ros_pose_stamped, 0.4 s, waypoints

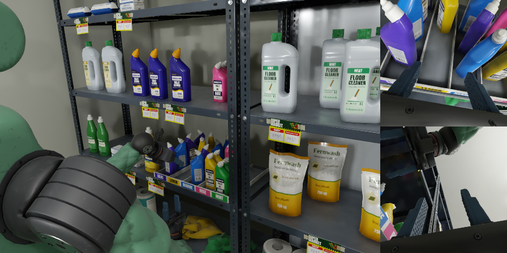R 722 -25 -1, -1 0 100, -97 26 0, 55. L 859 23 109, 74 -22 -64, -28 -96 0, 72. Base. Camera -236 -583 642, 86 41 -29, 41 -91 -6
right_pose: {position: {x: 0.7216, y: -0.0252, z: -0.0009}, orientation: {x: 0.000, y: -0.004, z: 0.610, w: 0.792}}
right_gripper: {position: 0.0550}
left_pose: {position: {x: 0.8594, y: 0.0233, z: 0.1087}, orientation: {x: 0.897, y: -0.126, z: 0.418, w: 0.062}}
left_gripper: {position: 0.0716}
base: {forward: 0.0000, left: 0.0000, turn_left: 0.000}

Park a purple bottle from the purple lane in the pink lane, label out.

right_pose: {position: {x: 0.7215, y: -0.0246, z: -0.0009}, orientation: {x: 0.000, y: -0.004, z: 0.610, w: 0.792}}
left_pose: {position: {x: 0.8914, y: 0.1096, z: 0.0997}, orientation: {x: 0.904, y: -0.120, z: 0.407, w: 0.055}}
base: {forward: -0.0001, left: 0.0000, turn_left: 0.000}
